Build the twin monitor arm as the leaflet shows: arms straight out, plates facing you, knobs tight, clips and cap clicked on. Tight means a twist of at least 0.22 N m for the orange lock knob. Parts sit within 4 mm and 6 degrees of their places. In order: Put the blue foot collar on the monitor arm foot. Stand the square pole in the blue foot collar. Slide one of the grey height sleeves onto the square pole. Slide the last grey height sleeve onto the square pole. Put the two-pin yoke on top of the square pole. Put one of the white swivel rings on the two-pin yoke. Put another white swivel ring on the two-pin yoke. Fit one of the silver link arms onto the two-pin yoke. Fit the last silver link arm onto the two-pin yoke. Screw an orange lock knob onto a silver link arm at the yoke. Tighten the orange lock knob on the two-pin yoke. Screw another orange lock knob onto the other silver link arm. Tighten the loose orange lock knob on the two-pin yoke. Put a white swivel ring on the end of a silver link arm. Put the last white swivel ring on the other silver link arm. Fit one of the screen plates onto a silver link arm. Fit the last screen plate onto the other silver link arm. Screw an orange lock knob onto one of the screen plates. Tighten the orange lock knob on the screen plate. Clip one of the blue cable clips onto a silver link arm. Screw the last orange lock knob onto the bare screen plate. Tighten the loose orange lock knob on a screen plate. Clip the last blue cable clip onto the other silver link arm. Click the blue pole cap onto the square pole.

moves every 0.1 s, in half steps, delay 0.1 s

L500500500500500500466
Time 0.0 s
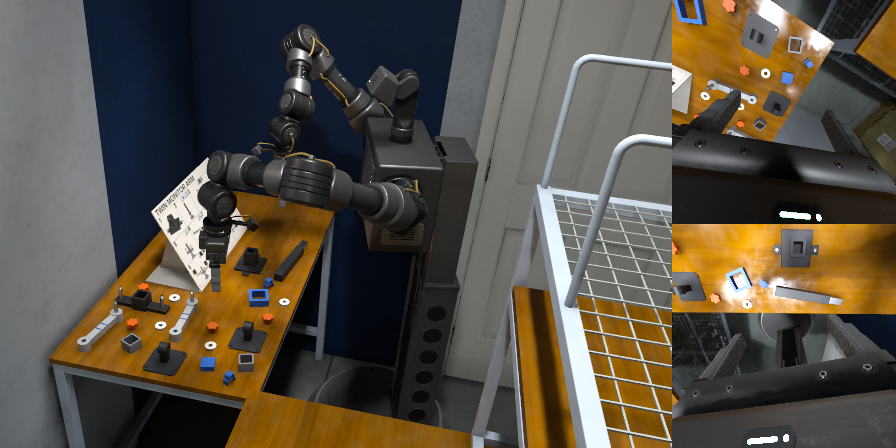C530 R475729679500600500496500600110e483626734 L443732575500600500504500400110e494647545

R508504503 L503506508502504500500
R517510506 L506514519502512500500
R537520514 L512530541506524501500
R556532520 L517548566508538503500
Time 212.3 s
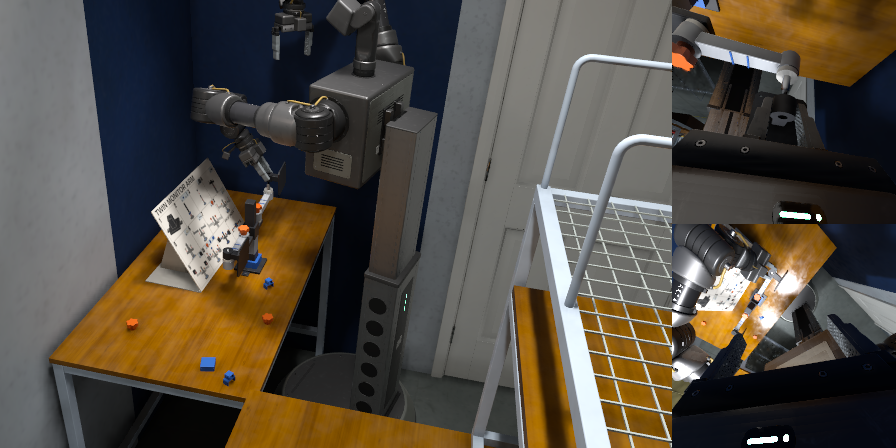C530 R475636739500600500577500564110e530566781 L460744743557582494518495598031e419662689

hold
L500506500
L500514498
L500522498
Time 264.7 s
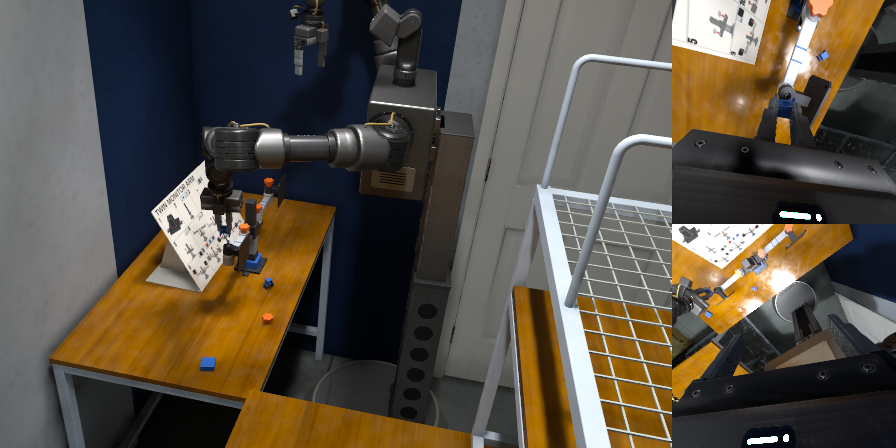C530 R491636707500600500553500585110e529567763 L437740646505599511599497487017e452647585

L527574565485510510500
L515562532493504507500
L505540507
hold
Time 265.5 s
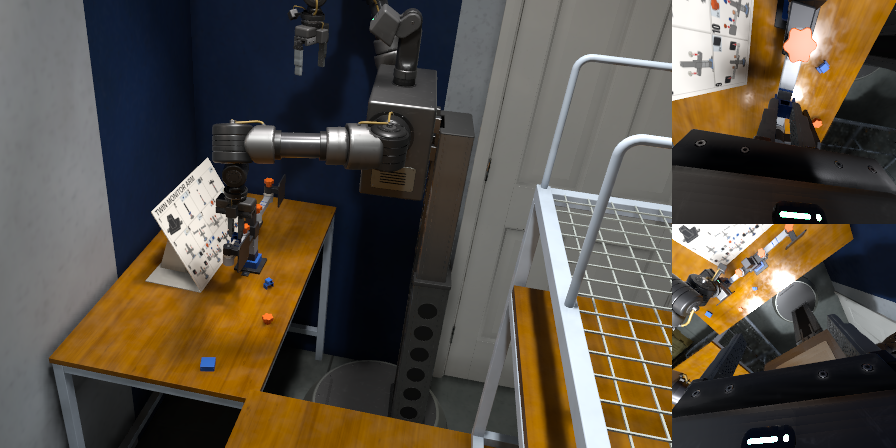C530 R491636707500600500553500585110e529567764 L442755660500600500598500478017e448655607

hold
L500508500
L500514500500500502500
L500520502
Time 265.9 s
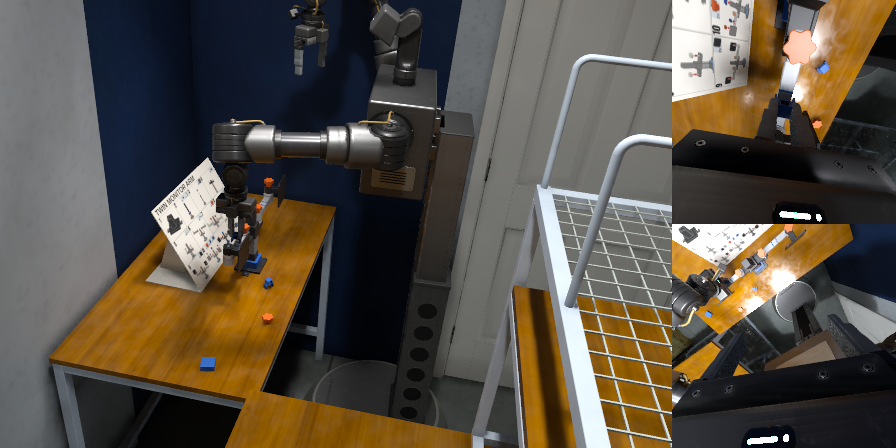C530 R491636707500600500553500585110e529567764 L442755660500600500598500478017e448655607

L500518502
L500518500
L500518498502500498500
L500518496506500499500
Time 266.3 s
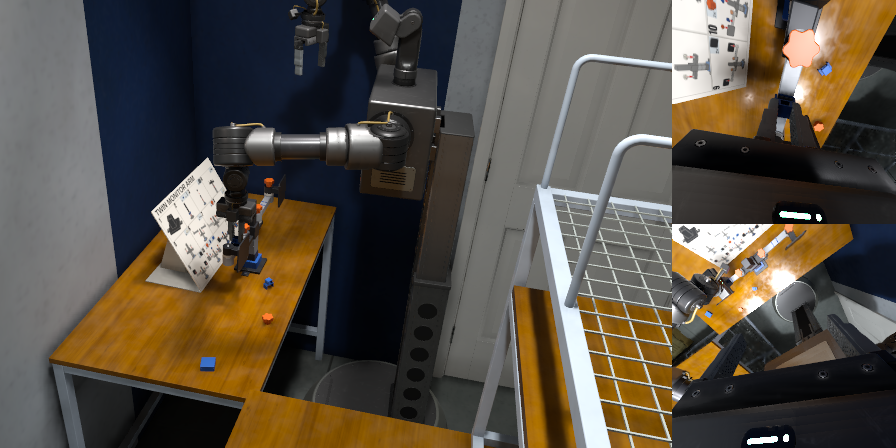C530 R491636707500600500553500585110e529567764 L442759660499600500598500478017e448658608

L501516492510500497500
L501516492
L501518494506500499500
L500520498
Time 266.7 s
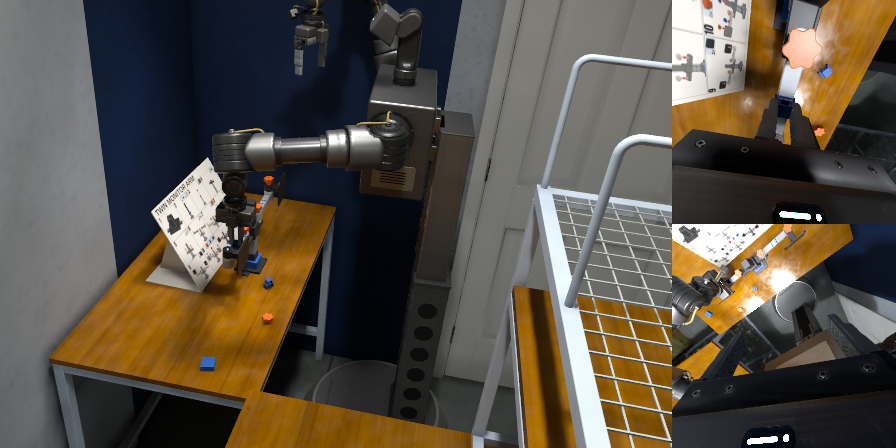C530 R491636707500600500553500585110e529567764 L442762659501600504598500478017e448661604

L500526500
L500532500
L502536500
hold
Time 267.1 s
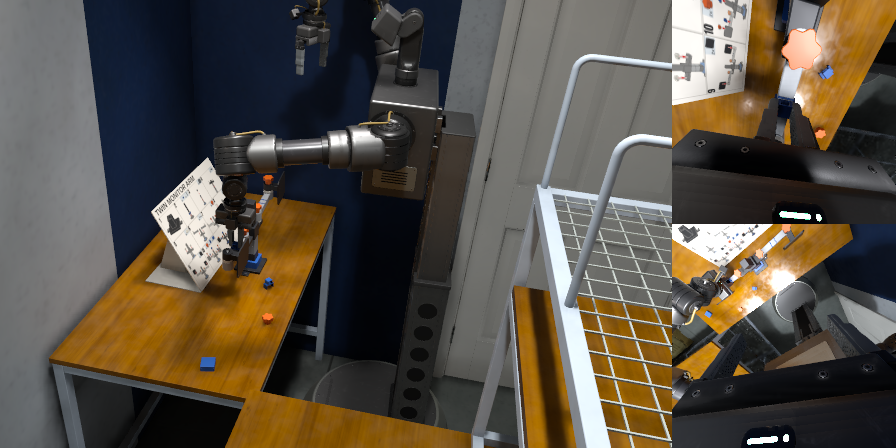C530 R492636707499600500553500585110e529567764 L442763659500600506598501478017e448662603

L502532500
L502522500
L502510500
L502500502496500498500
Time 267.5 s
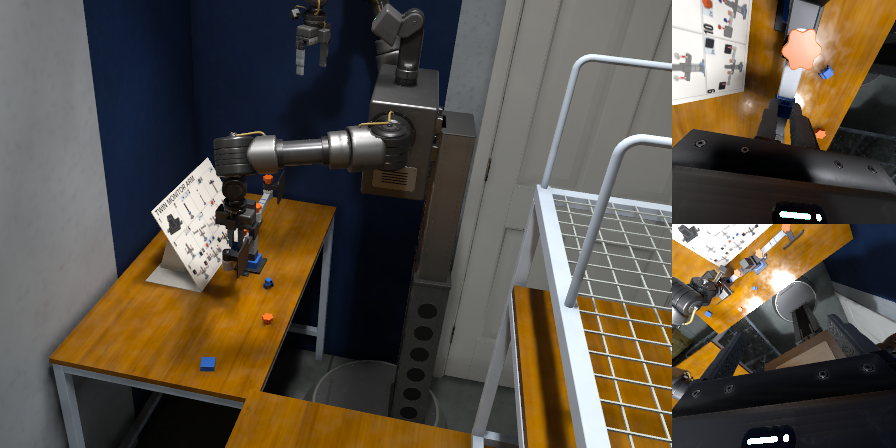C530 R492636707499600500553500585110e529567764 L442763659500600506598501479017e449662603

L502490502494500499500
L502484504492500501500
L503482506490500503500
L501486506
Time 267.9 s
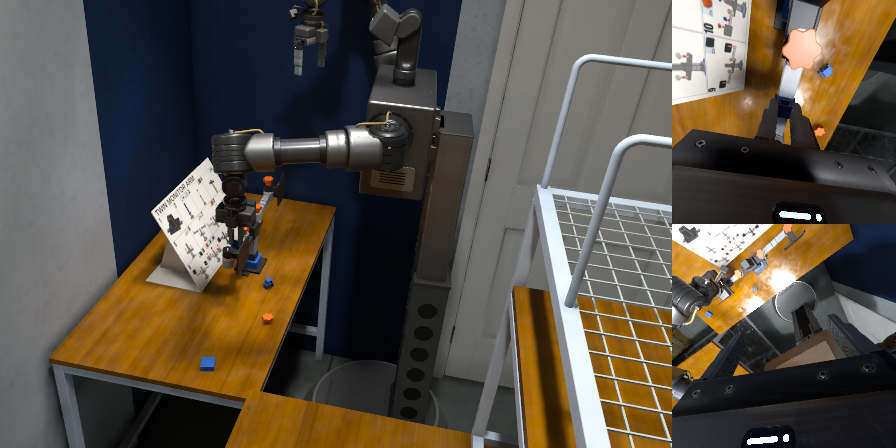C530 R490636707500600500553500585110e529567764 L442761659500600503598500478017e448660605

hold
L500496500
hold
hold
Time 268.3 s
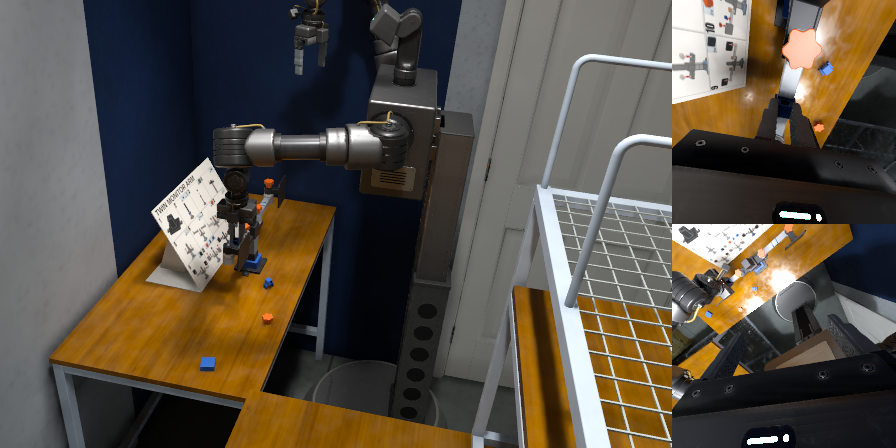C530 R491636707500600500553500585110e529567764 L442760660499600499598501478017e448659609

L500496500502500498512
L502496500
hold
hold
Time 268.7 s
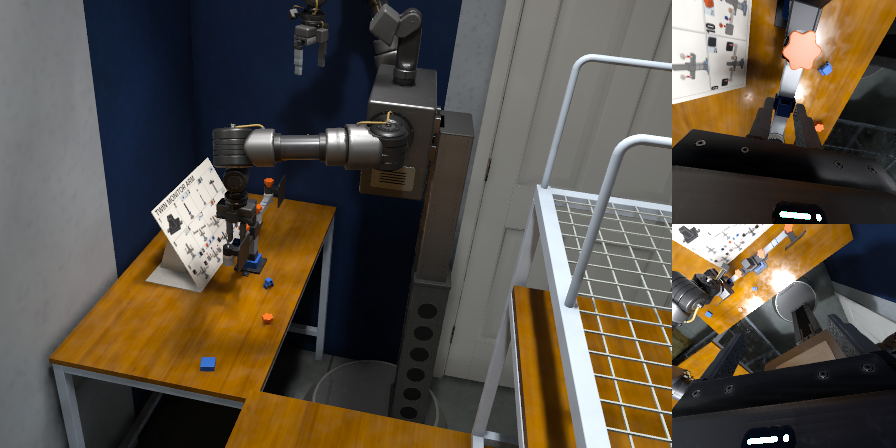C530 R491636707500600500553500585110e529567764 L442759660500600499598500479029e448659609

L500494500
L500478500
L504450500500494500518
L514424499500486500500
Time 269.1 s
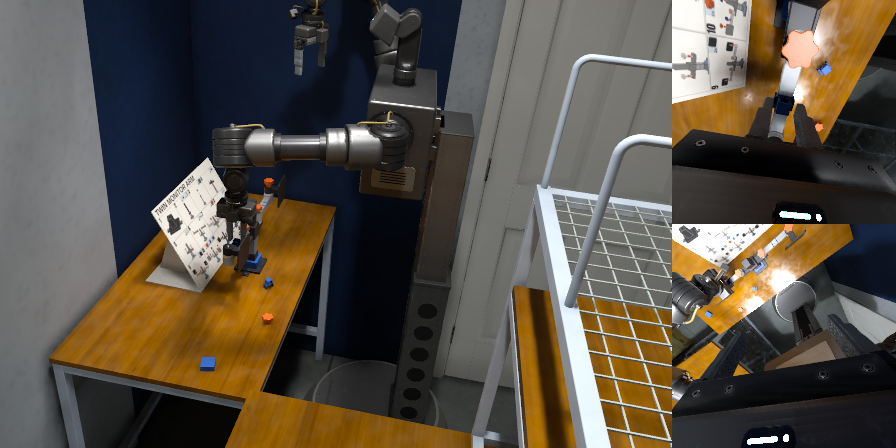C530 R491636707500600500553500585110e529567764 L442758660500600500598500479029e448658608

L531418495500468500500
L549434489500446500500e502456478
L564456487500430500500e503472486
L570468485500424500500e503464492
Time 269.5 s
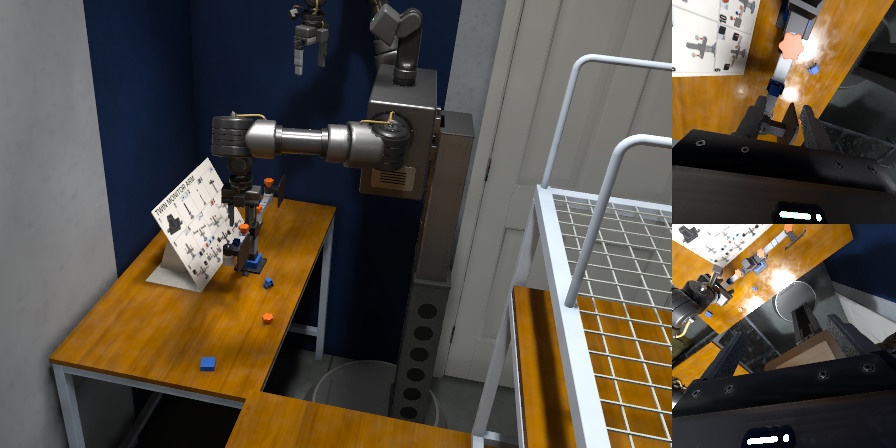C530 R491636707500600500553500585110e529567764 L447744659500600500600500499047e448649604

L568474485500422500500e503466494
L566478483500420498500e503474494
L562488480500422498500
L555496478500422500500
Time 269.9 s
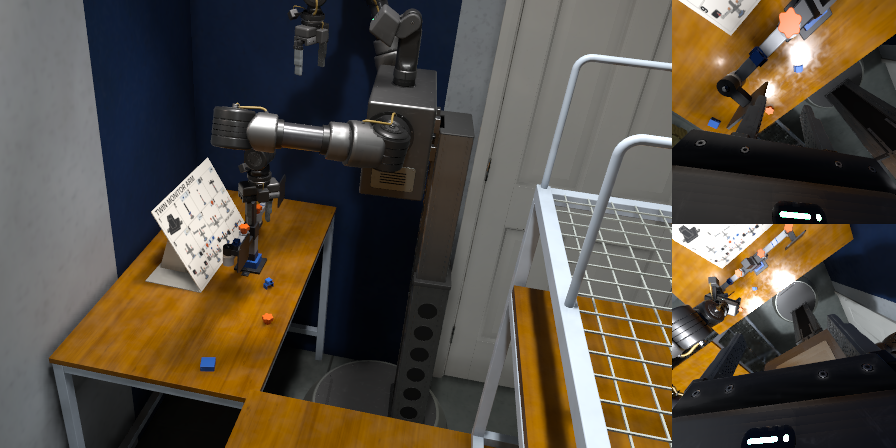C530 R491636707500600500553500585110e529567764 L461738656499600500588500548047e449643603

L547508471500422500500
L540520466500420498500
L532532461500422498500
L527544457500422500500
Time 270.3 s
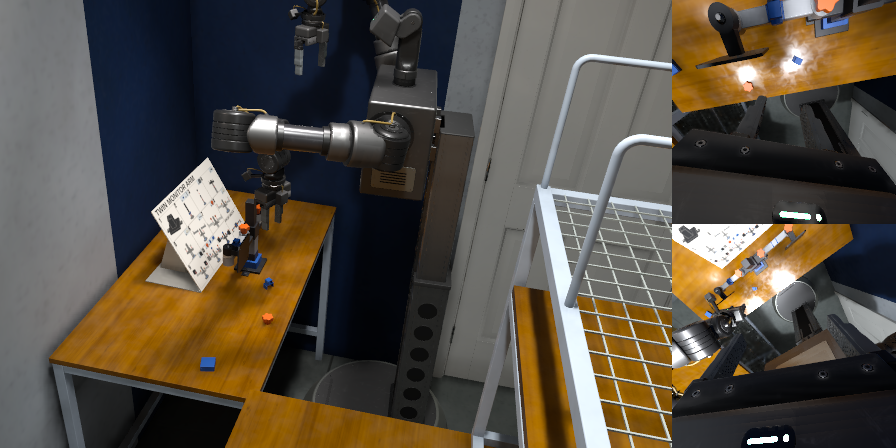C530 R491636707500600500553500585110e529567764 L470739651499600500552500585047e449645600

L517558452500422500500e504550462
L508572447500422500500e509560451
L499588438500422500500e517574433
L491600433500424500500e527586418
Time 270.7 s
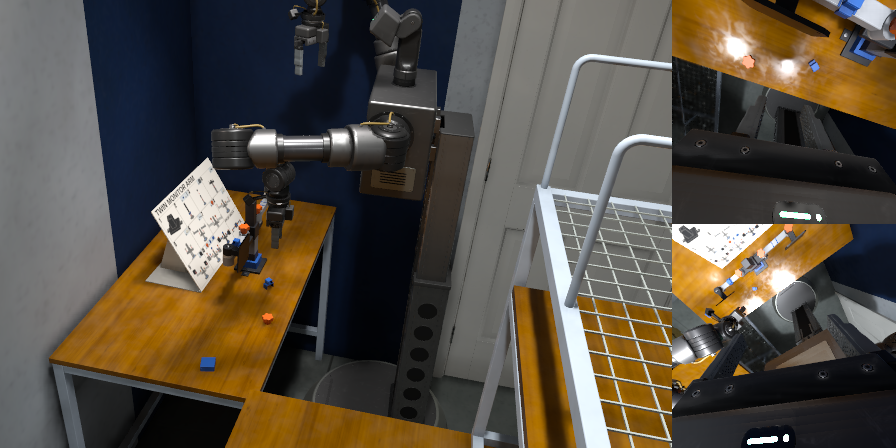C530 R491636707500600500553500585110e529567764 L474750642500600500502500600047e450655593

L487608428500422500500e539594412
L485610430500422500500e545588412
L487608432500426500500e548576425
L489606436500432500500
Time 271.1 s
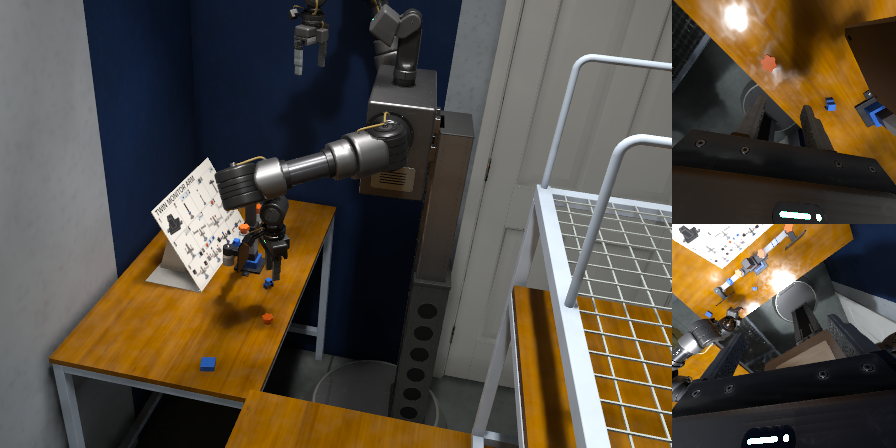C530 R491636707500600500553500585110e529567764 L472770629500600500452500588047e457672577

L491588453500448502500
L495566475500472502500
L497540494
L500520500500498500500
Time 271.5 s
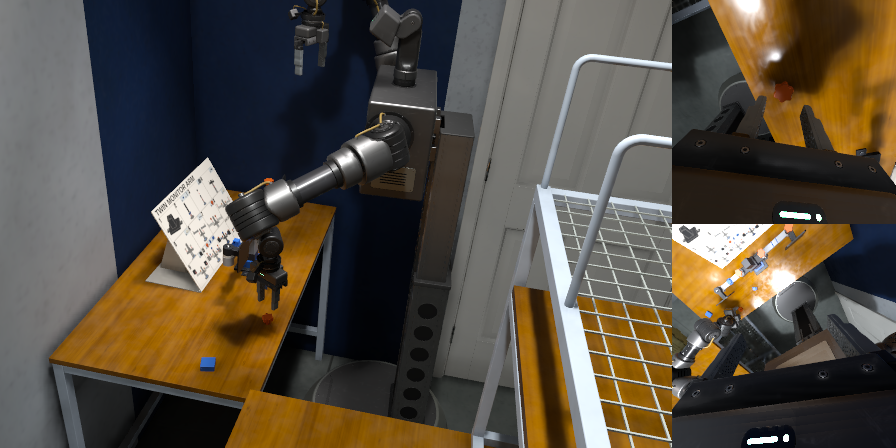C530 R491636707500600500553500585110e529567764 L470788619500600500424500565047e464684568

hold
hold
hold
L500510500
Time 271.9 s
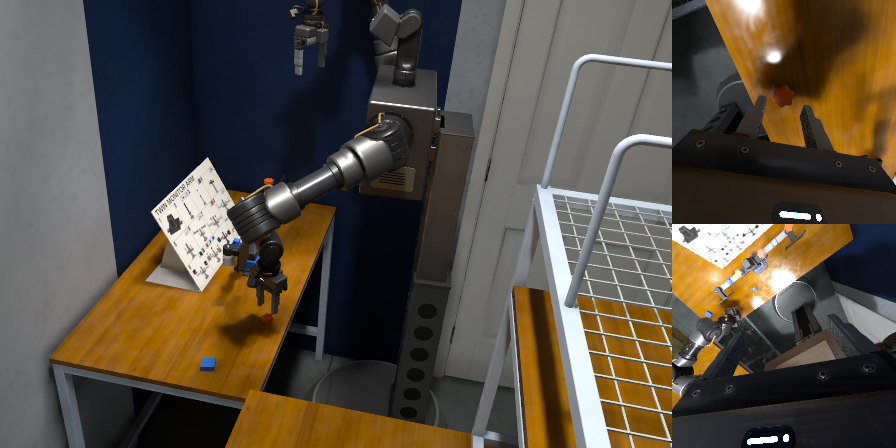C530 R491636707500600500553500585110e529567764 L470790619500600500423500564047e465685569

L500522500
L500540500
L500550502
L502546500502500500500
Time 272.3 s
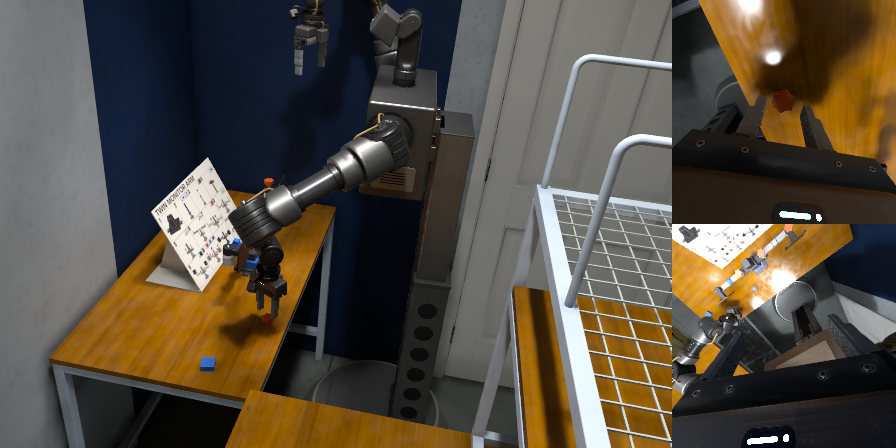C530 R491636707500600500553500585110e529567763 L470796619500600500423500564047e466688569

L500532500502500500460
L500514500502500502460
L500506500500500500460
L502500500500500500467
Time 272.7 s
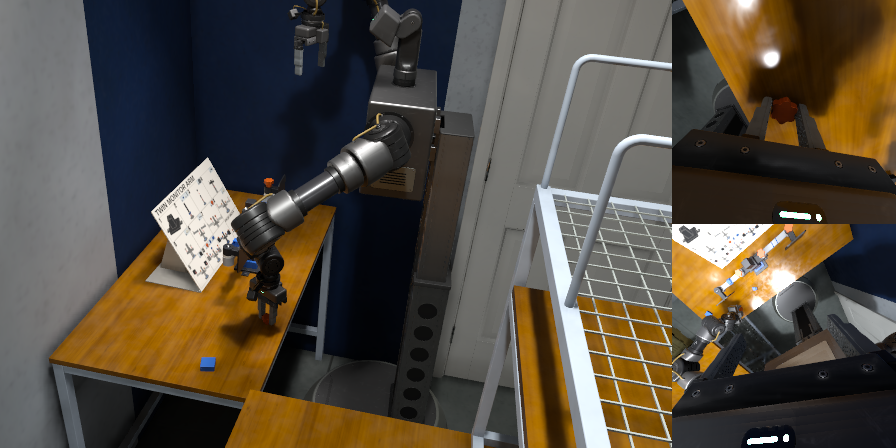C530 R491636707500600500553500585110e529567764 L470801619500600501424499565033e467692570

L500498500
L500484500
L500462502e488472497
L501430510500494500500
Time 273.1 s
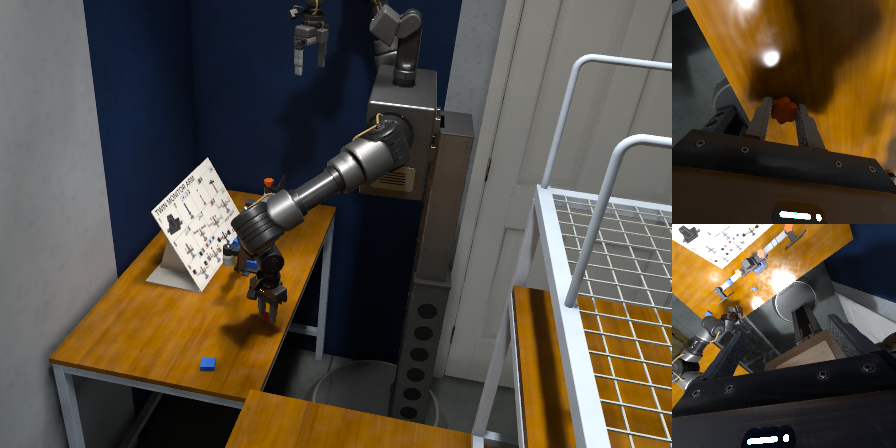C530 R491636707500600500553500585110e529567764 L470799619500600501424499564032e467692570

L500402522500484500500
L500382540500472500500
L498374556498464500500e455432544
L497374562498458498500e449420563
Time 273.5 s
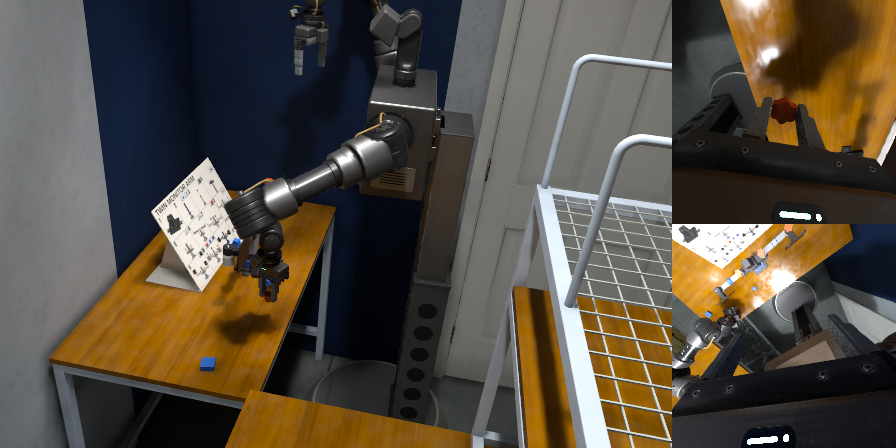C530 R491636707500600500553500585110e529567763 L470783623499600501418499557032e463682570

L497374564498456498500e450412569
L497372564500456498500e456390576
L495370564500454500500e462376576
L484376559500444500500e475360570
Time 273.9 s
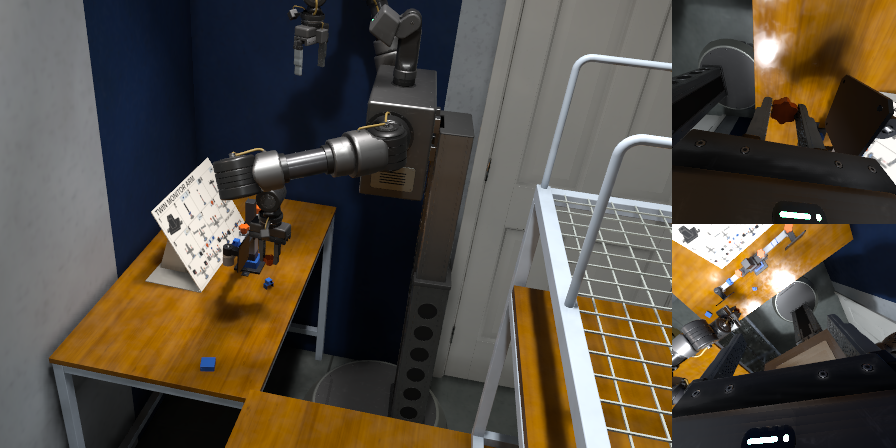C530 R491636707500600500553500585110e529567763 L469756637499600501404499528032e454665582

L468390553500434498500e491378551
L446418539500426498500
L431452523500422498500
L415484503500422500500
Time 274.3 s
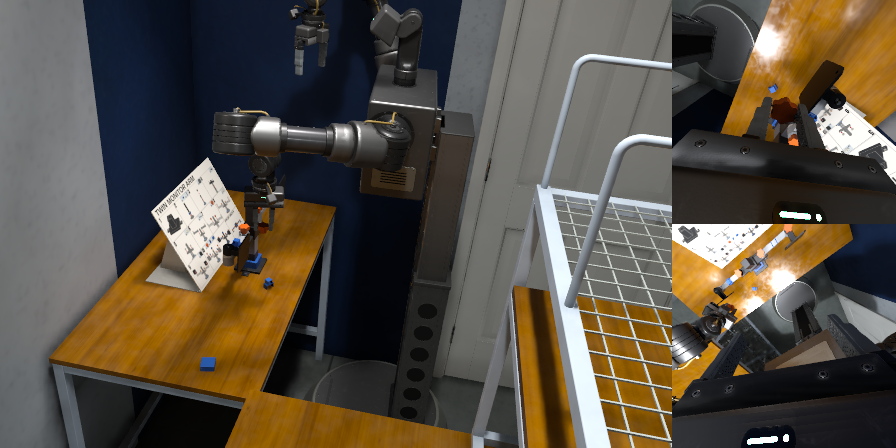C530 R491636707500600500553500585110e529567764 L462737646499600500401500484032e451643592

L406508492500422500500
L403530482500424500500
L410544480500432502500e499532492
L439548486500456502500
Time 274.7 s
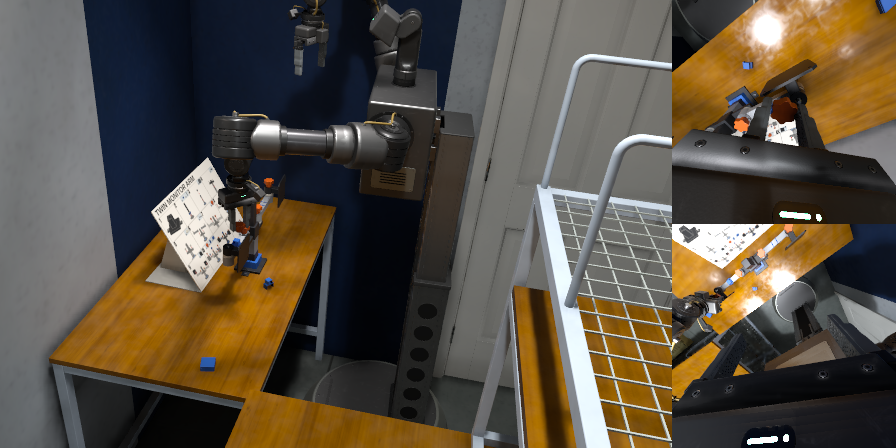C530 R491636707500600500553500585110e529567764 L444739644500600500422500437032e451644590

L471544493500478502500
L494528499
L500512500
hold
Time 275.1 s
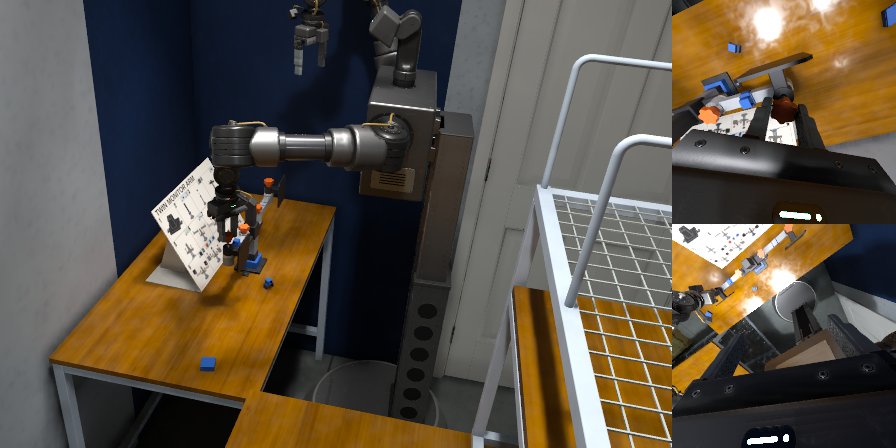C530 R491636707500600500553500585110e530568763 L438746642500600500433500426032e451649590

hold
hold
L502508500
L502514500
L502516500
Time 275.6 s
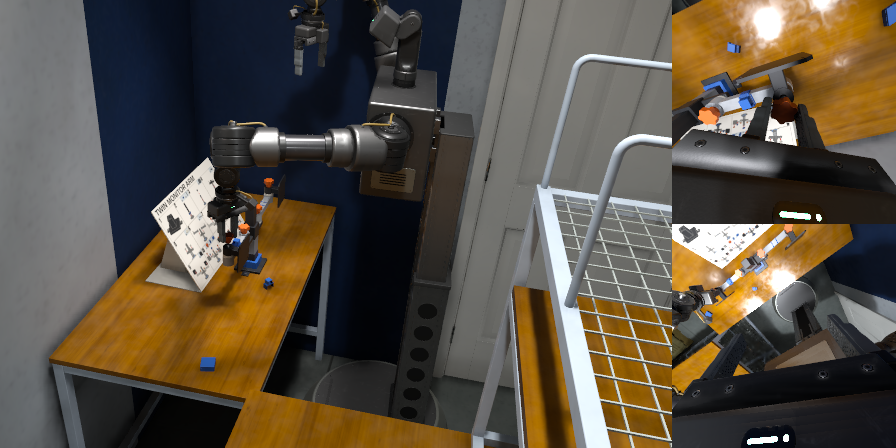C530 R491636707500600500553500585110e530568763 L438747642499600500432500426032e451650590

L500514500502508500500
L500510500500544500500
L500504500500586500500e499490508
L502500502500612500500
